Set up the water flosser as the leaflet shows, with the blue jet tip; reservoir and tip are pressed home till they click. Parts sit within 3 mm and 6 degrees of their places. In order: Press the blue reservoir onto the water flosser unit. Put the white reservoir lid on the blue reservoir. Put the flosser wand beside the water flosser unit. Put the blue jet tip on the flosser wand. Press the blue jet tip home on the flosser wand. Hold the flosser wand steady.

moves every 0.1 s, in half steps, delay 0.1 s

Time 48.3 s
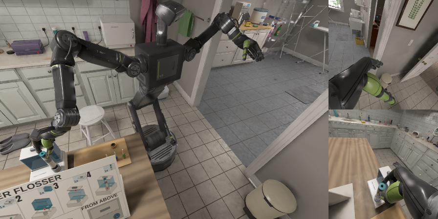C542 R388646329486591461405499531009t515530624i516561625m507546562r490543556l478541551e408559401 L627572438522562425405497470096t515512623i521394624m504394625r487393622l472396602e607553541

R501508504
R501508502501500502500
R501508502501500502500
R503508501
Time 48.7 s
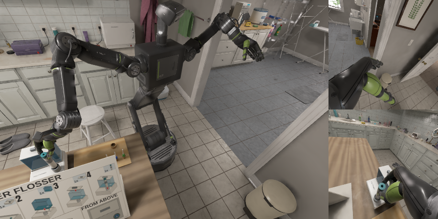C542 R388648329485591462405497531009t515530624i516561625m507546562r490543556l478541551e408560399 L627572438522562425405497470096t515512623i521394624m504394625r487393622l472396602e607553541

R503510501
R501496502
hold
hold
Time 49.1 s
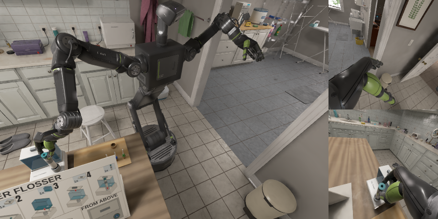C542 R388648329485591462405497531009t516530624i516561625m507546562r490543556l478541551e408560399 L627572439522562425405497470096t515512623i521394624m504394625r487393622l472396602e607553541

hold
hold
hold
hold
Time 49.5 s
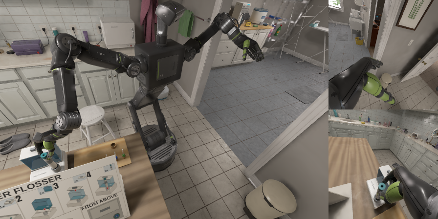C542 R388648329485591462405497531009t516530624i516561625m507546562r490543556l478541551e408561399 L627572438522562425405497470096t515512623i521394624m504394625r487393622l472396602e607553541

R503500503497500499500
R504502505497500497500
R501504504
R501506502
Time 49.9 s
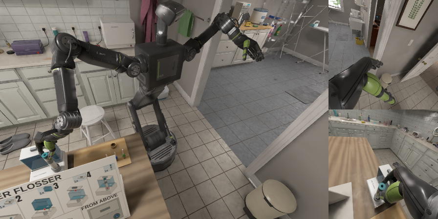C542 R388649329486591461405499531009t516530624i516561625m507546562r490543556l478541551e408560399 L627572438522562425405497470096t515512623i521394624m504394625r487393622l472396602e607553541

R501508502
R501508502
R501508502
R501510502
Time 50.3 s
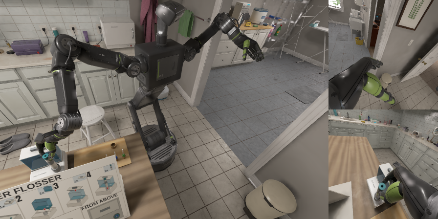C542 R388652329486591461405499532009t516530624i516561625m507546562r490543556l478541551e408562399 L627572438522562425405497470096t515512623i521394624m504394625r487393622l472396602e607553541

R501508502
R501508502
R501508504
R503508503
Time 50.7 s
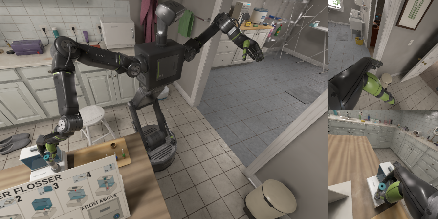C542 R388654329486591461405499531009t516530624i516561625m507546562r490543556l478541551e407563398 L627572438522562425405497470096t515512623i521394624m504394625r487393622l472396602e607553541

R503508501
R501506502
hold
R501498502500500500500
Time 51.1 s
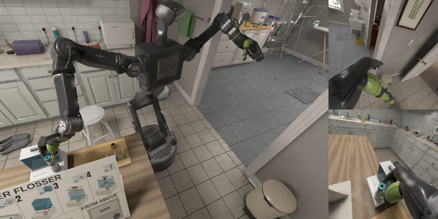C542 R388655329486591461405499532009t516530624i516561625m507546562r490543556l478541551e407564397 L627572439522562425405497470096t515512623i521394624m504394625r487393622l472396602e607553541

hold
hold
hold
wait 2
Ri502488496
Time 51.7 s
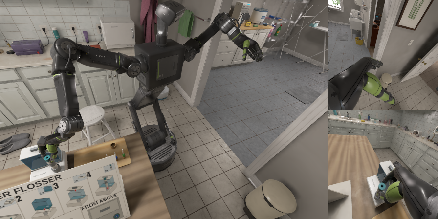C542 R388655329486591461405499532009t516530624i516561625m507546562r490543556l478541551e407564397 L627572439522562425405497470096t515512623i521394624m504394625r487393622l472396602e607553541

Rt501507498i501494498
Rt500499500i500501500
Rt500497500i500502500
Rt500496500i500504500
Rt500496500i500504500
